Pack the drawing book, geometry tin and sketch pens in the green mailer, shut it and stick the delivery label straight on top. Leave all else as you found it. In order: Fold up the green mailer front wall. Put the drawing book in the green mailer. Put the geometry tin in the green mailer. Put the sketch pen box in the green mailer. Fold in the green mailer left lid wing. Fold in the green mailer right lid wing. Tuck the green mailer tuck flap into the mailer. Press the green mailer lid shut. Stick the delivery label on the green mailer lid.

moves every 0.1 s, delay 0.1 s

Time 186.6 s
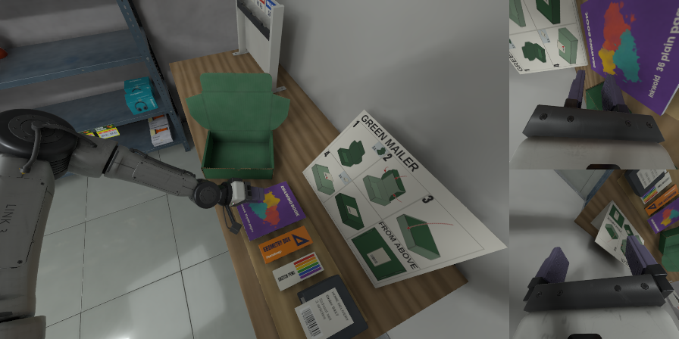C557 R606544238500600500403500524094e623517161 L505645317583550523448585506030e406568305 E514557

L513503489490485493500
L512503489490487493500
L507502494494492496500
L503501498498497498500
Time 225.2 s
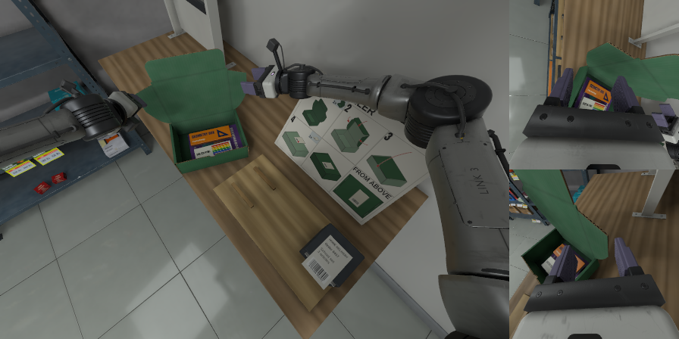C562 R493610391416531544546500589062e583567313 L412605354490562577577456546063e385548248 E483562

L498503507508515508500
L497502507508515508500
L498503507508515508500
L498503507508515508500
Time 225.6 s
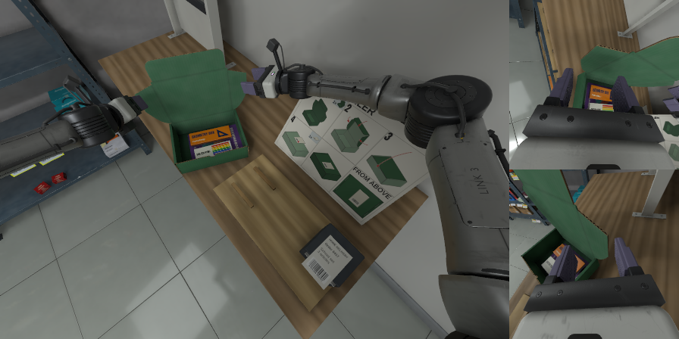C562 R493610391416531544546500589062e583567313 L411607357501552585590462522063e382552247 E483562

L498503507508515508500
L498503506508515508500
L498503506508516508500
L498503506508516509500
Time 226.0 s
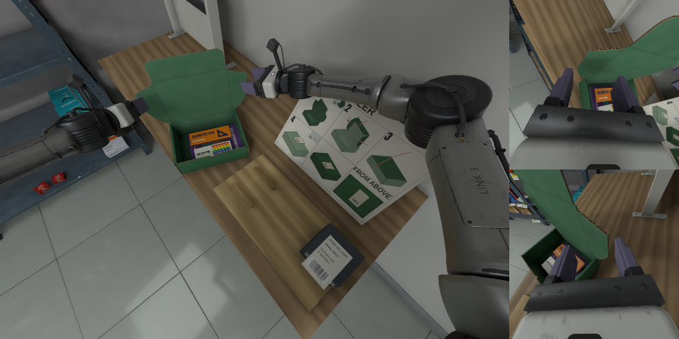C562 R493610391416531544546500589062e583567313 L410608360515543589596472497063e380558246 E483562

L498503506508515509500
L498503506508515508500
L498503506508515508500
L498503506508515508500
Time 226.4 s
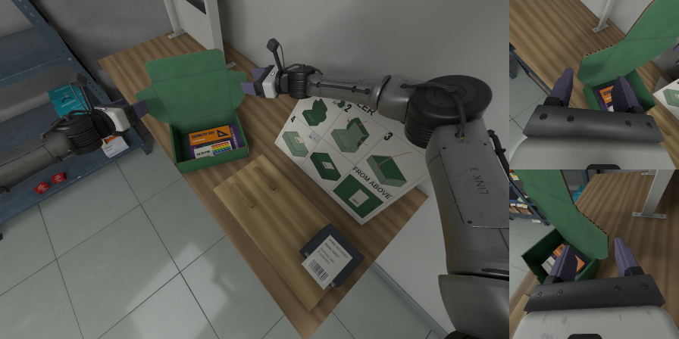C562 R493610391416531544546500589062e583567313 L409609362531536588595487472063e380565246 E483562

L498503506508515508500
L498503505507514507500
L499502503504509505500
hold
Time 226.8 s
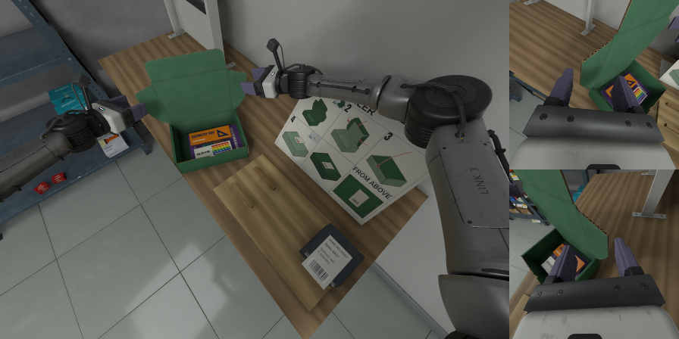C562 R493610391416531544546500589062e583567313 L409610364544531584589500454063e382570248 E483562

hold
hold
L500500500
hold
L501500501
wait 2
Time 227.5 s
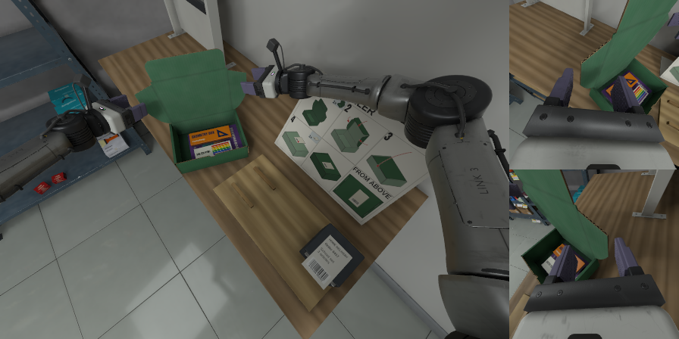C562 R493610391416531544546500589062e583567313 L409610364544531584589500454063e382570248 E483562

hold
R483507509 L509506518
R468513518500501500485 L517512534501501500484
R465512518 L519511535
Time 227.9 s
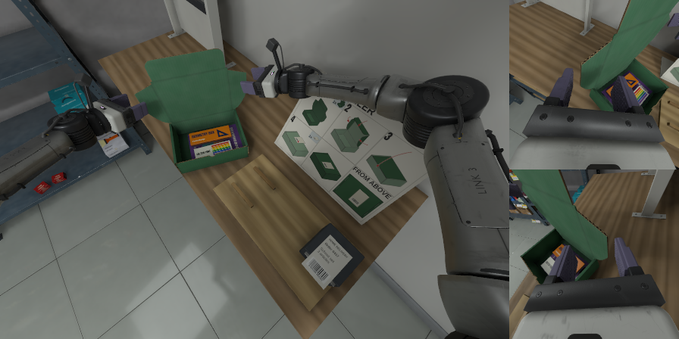C562 R489612393416531544546500589062e574570315 L412612369544531584589500453063e389573255 E483562

R477508513500502500475 L512508523500499500474
R490506503499504498500 L506506509498496500500
R499503497498508497500 L501503499497492501500
R502501496498509497500 L500501495497491502500
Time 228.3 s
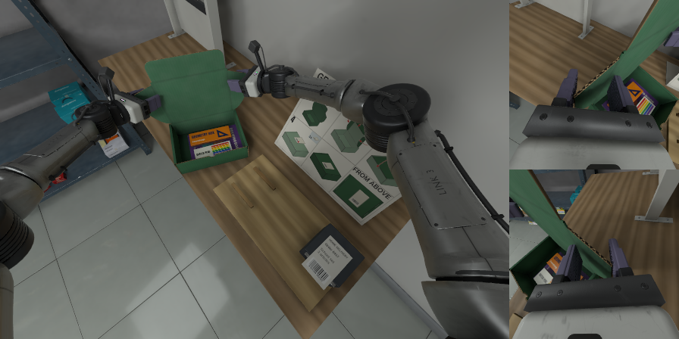C562 R481615397418533547550500587038e567571315 L415615377541532585590500456042e395575260 E483562

R502501495498509497490 L500501494497490502489
R502500495498510497500 L501500495497490501500
R501501495498510497500 L501501495497490501500
R501500495498509497497 L502501495496491501500
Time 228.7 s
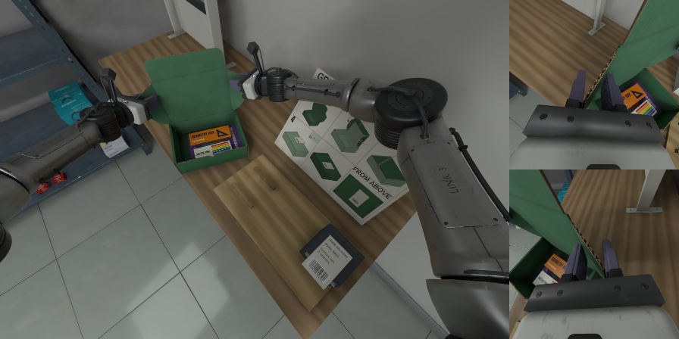C562 R482615396427537558562500578028e570569315 L416615375528537589595500470028e392570258 E483562

R500500494498510497490 L502500495496490501490
R499500493497514497500e503504500 L505500494496487501490
R500501492497517497494e502506500 L506500494496484501493e505483503
R499501492497514498500e498503500 L506500494496485501500e506488504
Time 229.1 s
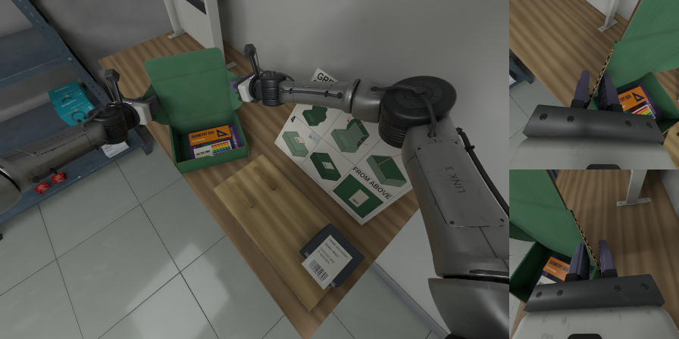C562 R482615392442543569577500564014e572569315 L417615372510543590599499489018e393563259 E483562

R498501494498511498500 L505501496497488501500e506492504
R497501494498510498500 L506501497497490501500
R496501494498510498493 L506501497497490500492
R494502493498513499493 L509501497498487500487
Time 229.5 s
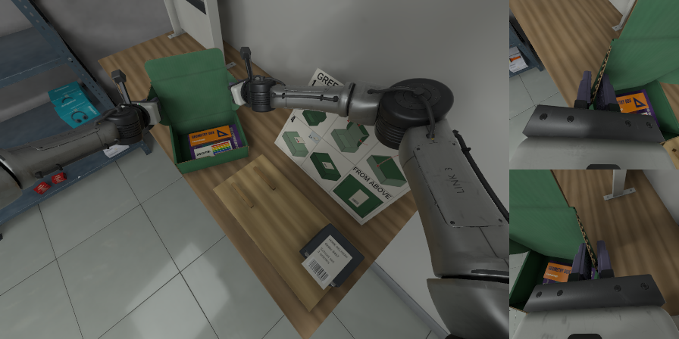C562 R481616390453546575585500553010e569569315 L420616371496546589600500504010e396559261 E483562

R495502493498518499500 L509501497498483500500
R496503494498520499500 L506502497497481500500
R497503495497518499500 L505502498497482499500
R499503496498511500495 L504502498497489499500
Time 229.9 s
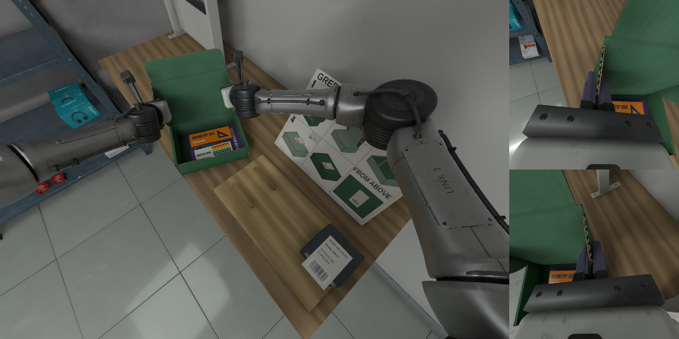C562 R479616387473549583595500531004e561571315 L423616370476548584596500528002e402559265 E483562

L502503498498496499500
L501503498498499499500
R501503499500501500500
hold
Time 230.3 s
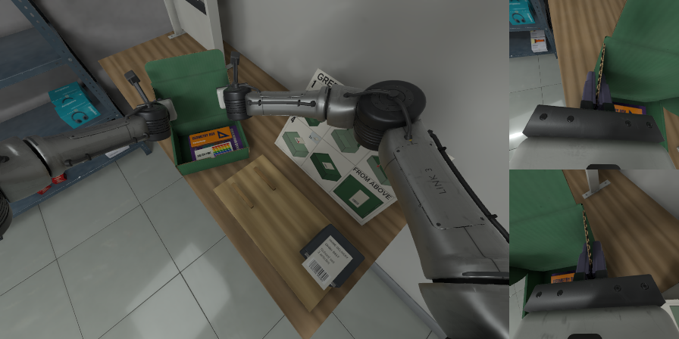C562 R479616387478550584597500525002e560571315 L423616370470548582594500534002e403559266 E483562

hold
R503506491498500500507 L503506490497500499507
R506510483 L505509482497500498500
R507514478497500500500 L507514477
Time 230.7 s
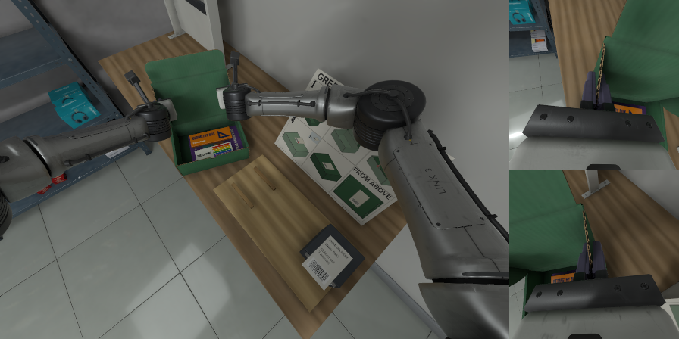C562 R479616385479549584597500525002e562571315 L424616368470548582594500534002e402559264 E483562

R507519476496500501500 L507519476496500497500
R507523476497500501500 L507522476498500498500
R507523479501500502500 L506523478502500499500
R506524482504499502500 L505523482506500500500
